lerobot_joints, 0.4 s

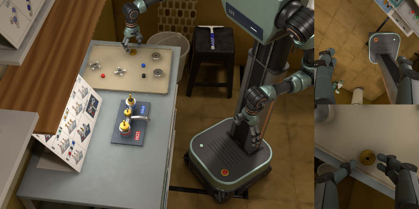R joints -9 52 88 52 -80 -1, 379 -519 897, 0 1 -100, 100 0 0, 44, tips 0 -31 146, 12 30 147, -12 30 147. L joints -32 6 130 7 -98 91, 242 248 897, -1 -2 -100, -7 -100 2, 126, tips 0 75 145, 12 -74 147, -12 -74 147. Torso joints 854. Base. Camera 1101 874 2244, -34 -55 -76, -84 54 -1
{"right_j1.pos": -8.6, "right_j2.pos": 51.6, "right_j3.pos": 88.5, "right_j4.pos": 52.0, "right_j5.pos": -80.3, "right_j6.pos": -1.0, "right_grip.pos": 35, "right_thumb_x.pos": 0.0, "right_thumb_y.pos": -30.9, "right_thumb_z.pos": 145.7, "right_index_x.pos": 11.5, "right_index_y.pos": 29.9, "right_index_z.pos": 146.6, "right_middle_x.pos": -11.5, "right_middle_y.pos": 29.7, "right_middle_z.pos": 147.0, "left_j1.pos": -31.7, "left_j2.pos": 6.5, "left_j3.pos": 129.8, "left_j4.pos": 6.6, "left_j5.pos": -98.2, "left_j6.pos": 90.6, "left_grip.pos": 100, "left_thumb_x.pos": 0.0, "left_thumb_y.pos": 75.1, "left_thumb_z.pos": 145.4, "left_index_x.pos": 11.5, "left_index_y.pos": -74.1, "left_index_z.pos": 146.5, "left_middle_x.pos": -11.5, "left_middle_y.pos": -74.1, "left_middle_z.pos": 146.5, "t1.pos": 854.4, "forward.pos": 0.0, "left.pos": 0.0, "turn_left.pos": 0.0}

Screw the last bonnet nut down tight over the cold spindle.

{"right_j1.pos": -6.9, "right_j2.pos": 47.8, "right_j3.pos": 84.4, "right_j4.pos": 48.7, "right_j5.pos": -79.1, "right_j6.pos": -4.0, "right_grip.pos": 35, "right_thumb_x.pos": 0.0, "right_thumb_y.pos": -31.0, "right_thumb_z.pos": 145.7, "right_index_x.pos": 11.5, "right_index_y.pos": 29.6, "right_index_z.pos": 146.5, "right_middle_x.pos": -11.5, "right_middle_y.pos": 29.8, "right_middle_z.pos": 146.9, "left_j1.pos": -31.7, "left_j2.pos": 6.5, "left_j3.pos": 129.8, "left_j4.pos": 6.6, "left_j5.pos": -98.2, "left_j6.pos": 90.6, "left_grip.pos": 100, "left_thumb_x.pos": 0.0, "left_thumb_y.pos": 75.1, "left_thumb_z.pos": 145.4, "left_index_x.pos": 11.5, "left_index_y.pos": -74.1, "left_index_z.pos": 146.5, "left_middle_x.pos": -11.5, "left_middle_y.pos": -74.1, "left_middle_z.pos": 146.5, "t1.pos": 854.4, "forward.pos": 0.2, "left.pos": 0.0, "turn_left.pos": 0.0}
